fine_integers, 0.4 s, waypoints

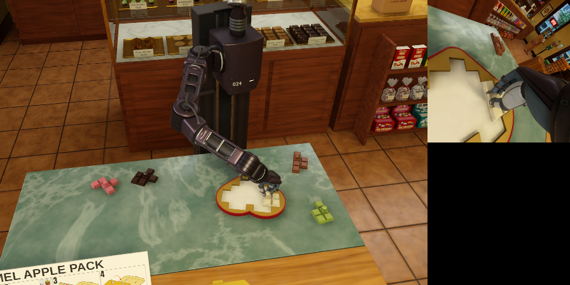R 545 -107 33, 6 1 -100, -17 99 0, 11, tips 13 26 105, 20 48 105, 6 52 106, -9 36 47, -18 35 43. Camera 1318 -619 1007, -71 29 -64, 38 93 0
54500,-10745,3330,-2661,30681,81,1094,1269,2648,10516,1992,4806,10511,568,5199,10609,-882,3616,4707,-1823,3471,4276

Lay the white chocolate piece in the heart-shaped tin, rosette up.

54389,-10859,5202,-2662,30678,84,3328,1269,1565,10433,1983,6183,10520,566,6268,10551,-882,3616,5007,-1723,3271,4476
